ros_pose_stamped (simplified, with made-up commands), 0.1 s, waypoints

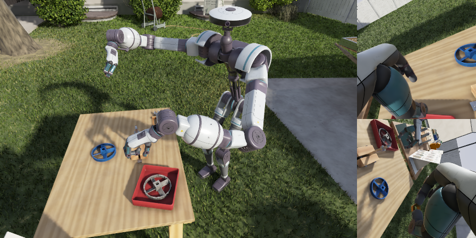R 779 -327 1242, 57 -9 -82, 28 96 9, 5, tips 24 39 133, 28 72 136, 9 56 78. L 880 182 1053, 7 -17 -98, -92 37 -13, 33, tips 21 -21 153, 22 -95 154, 9 -53 97. Base. Camera 1174 859 1786, -51 -63 -59, -78 62 1
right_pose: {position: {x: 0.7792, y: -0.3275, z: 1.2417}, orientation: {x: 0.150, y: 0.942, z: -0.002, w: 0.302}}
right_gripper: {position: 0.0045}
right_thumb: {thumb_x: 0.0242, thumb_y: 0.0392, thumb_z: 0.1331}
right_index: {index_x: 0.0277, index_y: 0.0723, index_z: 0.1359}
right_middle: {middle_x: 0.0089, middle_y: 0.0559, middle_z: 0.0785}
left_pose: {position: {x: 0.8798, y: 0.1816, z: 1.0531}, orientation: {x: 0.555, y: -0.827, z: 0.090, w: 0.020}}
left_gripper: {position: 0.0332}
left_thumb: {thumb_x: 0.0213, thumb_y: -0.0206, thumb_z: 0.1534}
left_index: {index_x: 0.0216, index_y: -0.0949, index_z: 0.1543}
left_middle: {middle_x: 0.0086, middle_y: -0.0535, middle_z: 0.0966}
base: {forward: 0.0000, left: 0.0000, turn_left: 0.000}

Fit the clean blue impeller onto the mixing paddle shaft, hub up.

right_pose: {position: {x: 0.7793, y: -0.3275, z: 1.2411}, orientation: {x: 0.147, y: 0.942, z: 0.000, w: 0.301}}
right_gripper: {position: 0.0000}
right_thumb: {thumb_x: 0.0253, thumb_y: 0.0482, thumb_z: 0.1295}
right_index: {index_x: 0.0282, index_y: 0.0633, index_z: 0.1308}
right_middle: {middle_x: 0.0089, middle_y: 0.0560, middle_z: 0.0784}
left_pose: {position: {x: 0.9048, y: 0.0848, z: 1.0731}, orientation: {x: 0.706, y: -0.687, z: 0.169, w: 0.029}}
left_gripper: {position: 0.0334}
left_thumb: {thumb_x: 0.0211, thumb_y: -0.0205, thumb_z: 0.1534}
left_index: {index_x: 0.0214, index_y: -0.0950, index_z: 0.1543}
left_middle: {middle_x: 0.0086, middle_y: -0.0541, middle_z: 0.0934}
base: {forward: -0.0001, left: 0.0000, turn_left: 0.000}
